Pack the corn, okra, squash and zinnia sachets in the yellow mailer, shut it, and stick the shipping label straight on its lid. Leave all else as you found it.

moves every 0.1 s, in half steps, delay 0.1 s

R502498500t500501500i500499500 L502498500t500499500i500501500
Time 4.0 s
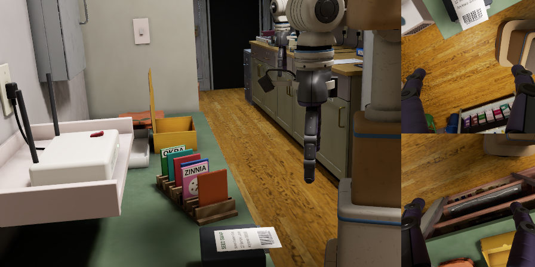C515 R576561677500600500470500405126t500426646i500574647e622468691 L543561423500600500530500595126t500575646i500426647e533467468

R494498491500500502500t500512500i500488500 L495498525502480498500t500488500i500512500
R481500476497500505500 L482498566508450500500t500488500i500512500
R472500466496500509500t500510499i500490499 L474498595511430498500t500490500i500511500
R468500465496498509500t500507499i500490499 L472500605513424499500t500493500i500511500
R469500463496498509500t500506500i500489500 L472500605513424499500t500494500i500511500
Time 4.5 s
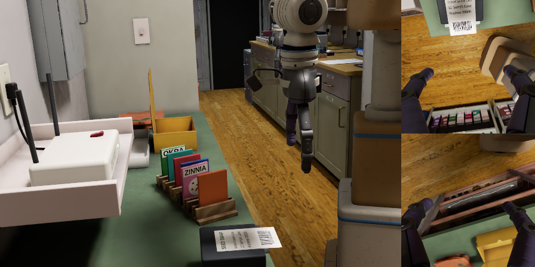C515 R571561672496600498470497405104t500439646i500560647e620469690 L539561437500600506493494600105t500561646i500440647e531464475

R469500461496500509500t500505500i500488500 L473500603513424497500t500495500i500511500
R471500461496500509500t500506500i500488500 L473500599513424497500t500494500i500511500
R471500463496500509500t500507500i500488500 L473500599513424497500t500493500i500511500e502468551
R471500463496498509500t500508500i500488500 L473500601513424497500t500492500i500511500
R469500463498498510500t500508500i500488500 L473498603513422497500t500492500i500512500e508486569
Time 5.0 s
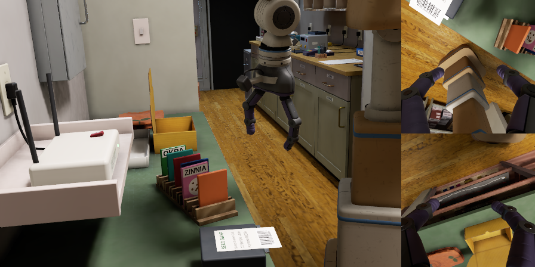C515 R562562662488599495471491405076t500449646i500542647e615471688 L531562465495599515431486571077t500551647i500457647e530457490

R469500463498500510500t500508500i500488500 L473498601513424495500t500492500i500512500e513508586
R471500463496500509500t500508500i500488500 L473500601514426491500t500492500i500512500e518512590
R470500465496498509500t500510500i500488500 L473500601515426489500t500493500i500513500e523512584
R471500463496498509500t500512500i500488500 L473502601515426489500t500489500i500513500e527502577
R469498461496500509500t500512500i500490500 L473500601517424487500t500488500i500511500
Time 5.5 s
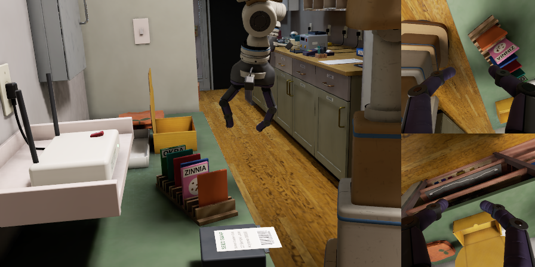C515 R552563651479597491474486405040t500466646i500522647e609474684 L522563495489597522401489501042t500536647i500477647e536456516

R471500461496500509500t500512500i500495500 L473500599517426485500t500487499i500506499
R469500461496500509500t500512500i500496500 L471500598517426485500t500487499i500504499
R469500463496500509500t500503500i500498499 L471500598517426485500t500496499i500503499
R469498463498498510500t500507498i500485495 L471498598517426485500t500493497i500514495
R471500461498498510500t500505500i500499500 L479498579515440487500t500496500i500501500e513486517
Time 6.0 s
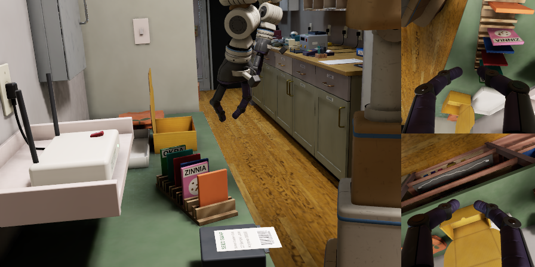C515 R544564642472595488475481405020t500478646i500515646e605477681 L515563519486595528418504443020t500522645i500485646e541453526

R477498471t500511497i500488495 L490498541509468494500t500498501
R491496486t500501501i500506502 L499498506t500499502
R499496494500500502500t500499501 L503498496t500497499i500505498
Lt500487494i500520491
Lt500499500i500498501
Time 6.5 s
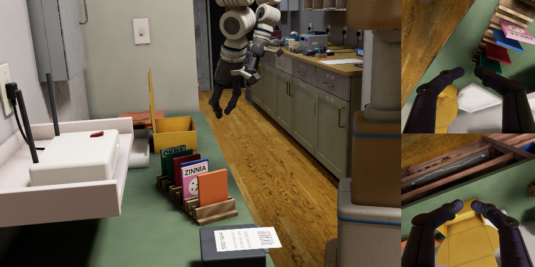C515 R540564638469594487476479405012t500485646i500513646e602478678 L512564528484594530431511428010t500516645i500489645e543451528

hold
hold
R505496497 L503496495
R505494497
Li500499500
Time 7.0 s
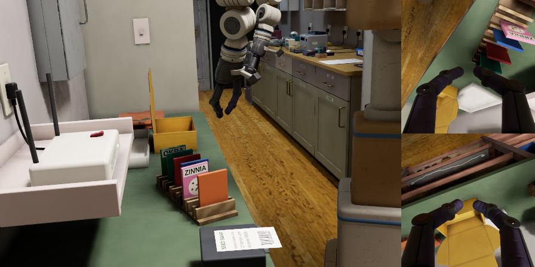C515 R540564638469594487476479405014t500484646i500515646e602478678 L512563527484594530431511428014t500516646i500486646e543451528

Li500499500
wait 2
L497500487499500504500
L483508466496500509500
L465518433492502519500e486538487
L449524400486506530500e483556482
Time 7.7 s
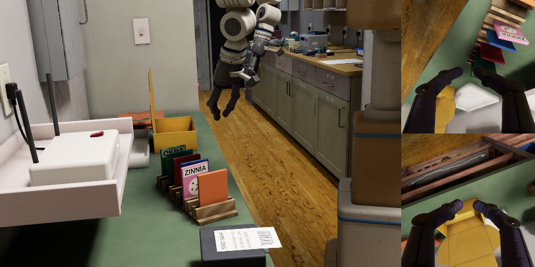C515 R540563638469594487476479405014t500484646i500515646e602478678 L508565520478594527430504428015t500516646i500485647e542454527

Re495496497 L441524369478512538500e482572478
L436516344468518544500e487584473
L436504325459528549500e490594467
L442488325453540551500e500608461
L450470336447552550500e509612459
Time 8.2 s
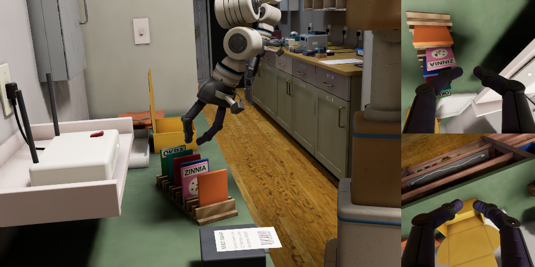C515 R540563638469594487476479405014t500484646i500515646e602478678 L492569484449586510425462446015t500516646i500485647e539471520

L462458368444562546500e519608457
L473452403442574541500e530606453
L487454446446582534500e536598452
L501464484452584527500
L516478513461582519500
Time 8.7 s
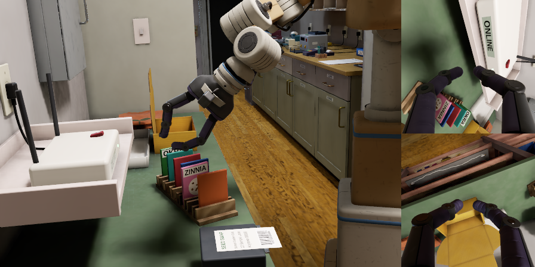C515 R540563637469594487476479405014t500484646i500515646e602478678 L483559458428568514435427524015t500516646i500485647e545501508

L526490530471578512500
L535500538478568508500e536546463
L535504538487554503500
L530506531494540501500
L521504519496524501500
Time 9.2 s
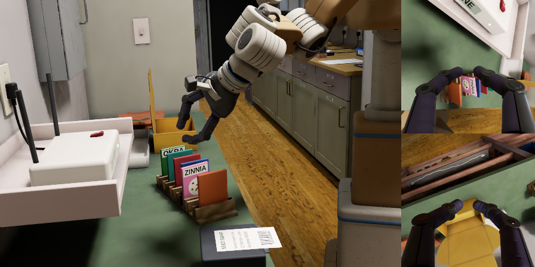C515 R540563637469594487476479405014t500484646i500515646e602478678 L490558467441570541470434569015t500516646i500485647e556516498

hold
hold
L504496501502500500500
hold
hold
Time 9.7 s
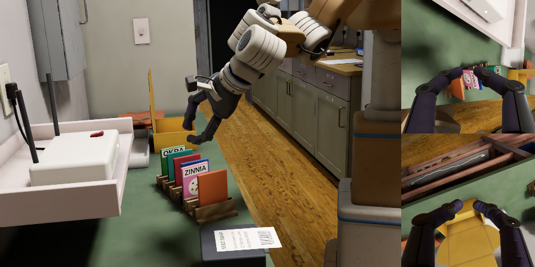C515 R540563637469594487476479405014t500484646i500515646e602478678 L492559468443570544475435572015t500516646i500485647e558518497

L500494498496502499500
L497488493489508502500
L493480486479518504500
L489470483468528506500
L485462485458536506500
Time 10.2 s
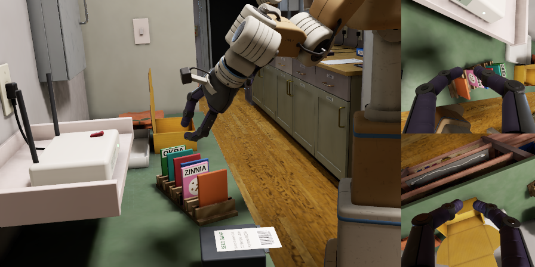C515 R540563637469594487476479405014t500484646i500515646e602478678 L490556466447575540486446583015t500516646i500485647e559519494

L482454488448544506500e504506478
L480450496440552504500e506506479
L482450509432562504500e508508473
L485454521426568503500e513508468
L492464537423574498500e515510466
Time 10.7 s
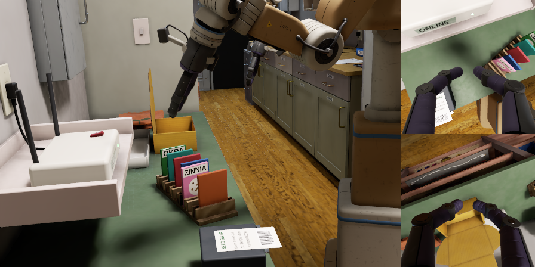C515 R540563637469594487476479405014t500484646i500515646e602478678 L485544466460591514536501593015t500516646i500485647e562522486

L501476553421578496500e515510466
L513492566420582494500e519510467
L526508573422584492500e523508468
L539524578422586490500e523508468
L552538574427584489500e523508468
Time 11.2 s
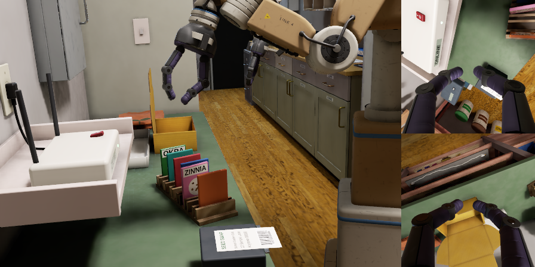C515 R540563637469594487476479405014t500484646i500515646e602478678 L488543480462590477583544534015t500516646i500485647e566524478

L563550570433584488500e525506470
L569554559442578486500e524506472
L573554550450572486500e521504476
L572550537458562487500e521504480
L568544528466552487500e518502483
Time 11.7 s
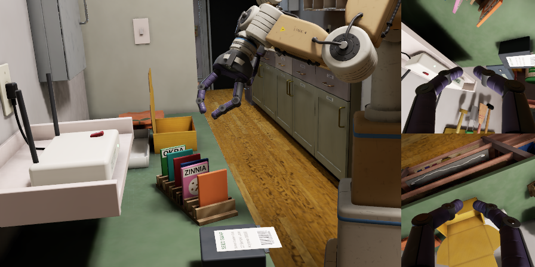C515 R540563638469594487476479405014t500484646i500515646e602478678 L507558497445574461577526442015t500516646i500485647e574525467

R502498498 L557536520476542489500e515502489
L544526513483530492500e510502492
L525514505491518496500
L512504502
hold
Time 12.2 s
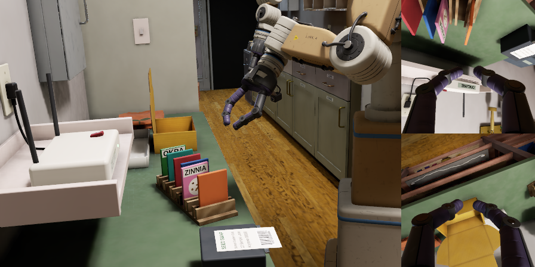C515 R540563637469594487476479405014t500484646i500515646e602478678 L516564500440571464561512422015t500516646i500485647e577525464

hold
L500498498
hold
L499498506500502500500
L492498527504510499500
L482498558513522499500
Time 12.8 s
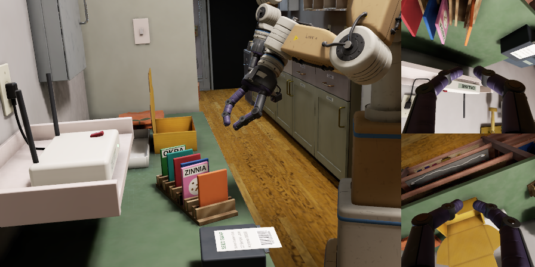C515 R540563637469594487476479405014t500484646i500515646e602478678 L516564502440572465560512421015t500516646i500485647e576525465

L474496587516532499500e452480513
L473496613519544498500e436470513
L476496626519552496500e427460516
L483494629520560492500e421450516
L495494622517562489500e419438516
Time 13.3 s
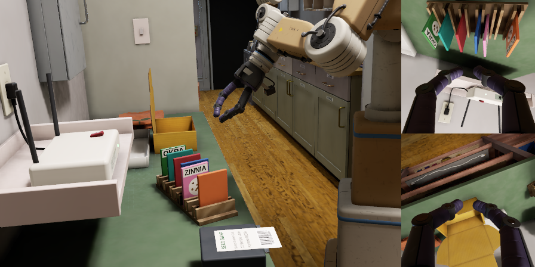C515 R540563637469594487476479405014t500484646i500515646e602478678 L509564530435576499529523407015t500516646i500485647e560517470

L505496605511564486500e418426514
L509500575506560483500e425418509
L507502544500556480500e431412506
L505500515494548478500e440410504
L500498490490540480500e450412504
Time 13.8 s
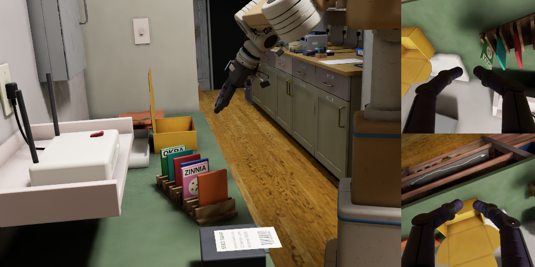C515 R540563638469594487476479405014t500484646i500515646e602478678 L510565552453582531486528405015t500516646i500485647e544501472

L495496473490532480500e461414500
L492492462490524481500e472426498
L492488460491516484500e480438500
L495488466493510486500e485452503
L495490476493506493500e491470504
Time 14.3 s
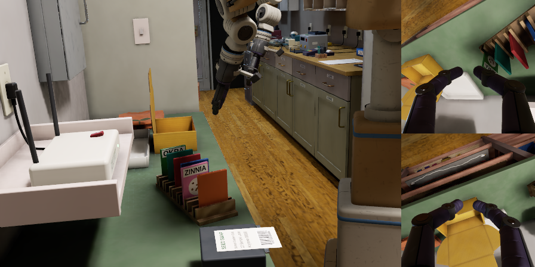C515 R540564637469594487476479405014t500484646i500515646e602478678 L509565545476591534465524409015t500516646i500485647e535481471

hold
hold
L504498499500500498500
hold
L502496498
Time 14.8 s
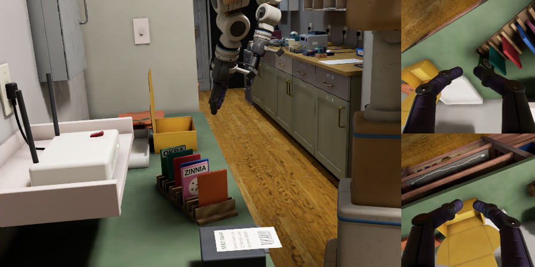C515 R540563637469594487476479405014t500484646i500515646e602478678 L508564542480593532464523410015t500516646i500485647e534477471

hold
R502496498
Re496502499 Le497504504
hold
Re498508500 Le498508502
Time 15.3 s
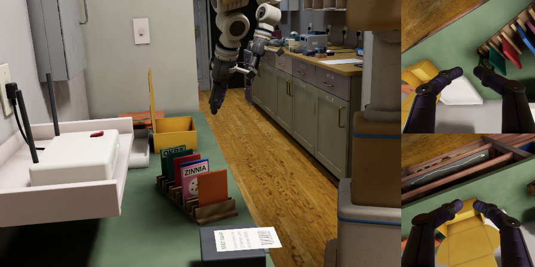C515 R540563637469594487477479405014t500484646i500515646e602478679 L508564542481593532464523410015t500516646i500485647e534477471

Re498510502 Le498510502
Re498512502 Le498512502
Re498512502 Le498512502
Re496512501 Le498512502
Re496514501 L502496498e496514501
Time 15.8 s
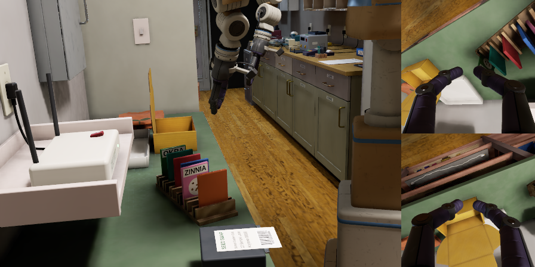C515 R540563637468594487476479405014t500484646i500515646e602480679 L508563542481593532464523410015t500516646i500485647e533480470

Re496516501 Le496514501
Re498518502 Le498516502
R502494498e496516499 Le498516502
Re496516499 Le498516502
Re496518499 Le497518504
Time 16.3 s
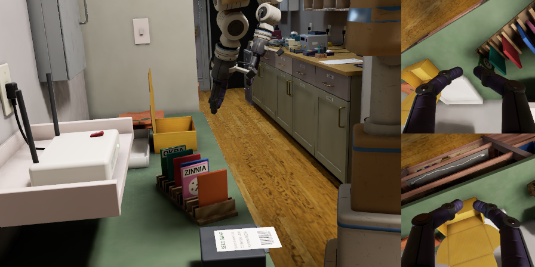C515 R540563637468594487477479405014t500484646i500515646e602484680 L508563542481593532464523410015t500516646i500485647e533483469

Re496518499 Le497518504
Re496520499 Le497518504
Re496520499 Le497520504
Re496520499 Le499520504
Re496522497 Le499520504
